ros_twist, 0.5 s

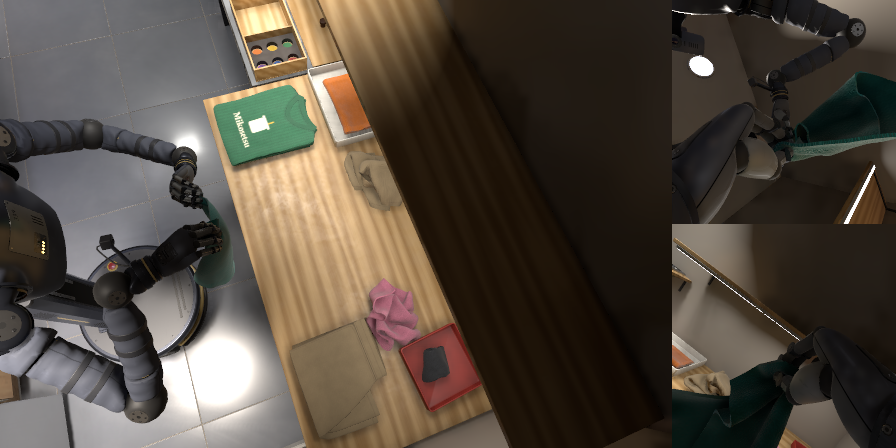R 525 -150 1260, 67 22 -71, 67 22 71, 0, tips 18 46 121, 23 57 126, 5 56 126, -13 50 122, -27 52 109. L 499 6 1103, 59 -76 27, 76 40 -51, 0, tips 17 -47 121, 22 -58 126, 4 -56 124, -12 -51 122, -28 -53 109. Base. Camera 648 -468 2136, 17 28 -95, 94 -32 7

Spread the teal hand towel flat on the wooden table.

right_twist: {linear: {x: 0.005, y: -0.003, z: -0.021}, angular: {x: -0.01, y: 0.00, z: 0.02}}
right_gripper: {position: 0.000}
right_thumb: {thumb_x: 0.000, thumb_y: 0.000, thumb_z: 0.000}
right_index: {index_x: 0.000, index_y: 0.000, index_z: 0.000}
right_middle: {middle_x: 0.000, middle_y: 0.000, middle_z: 0.000}
right_ring: {ring_x: 0.000, ring_y: 0.000, ring_z: 0.000}
right_little: {little_x: 0.000, little_y: 0.000, little_z: 0.000}
left_twist: {linear: {x: 0.005, y: 0.034, z: 0.043}, angular: {x: -0.10, y: 0.56, z: -0.14}}
left_gripper: {position: 0.000}
left_thumb: {thumb_x: 0.000, thumb_y: 0.000, thumb_z: 0.000}
left_index: {index_x: 0.000, index_y: 0.000, index_z: 0.000}
left_middle: {middle_x: 0.000, middle_y: 0.000, middle_z: 0.000}
left_ring: {ring_x: 0.000, ring_y: 0.000, ring_z: 0.000}
left_little: {little_x: 0.000, little_y: 0.000, little_z: 0.000}
cmd_vel: {linear: {x: 0.000, y: 0.000}, angular: {z: 0.000}}
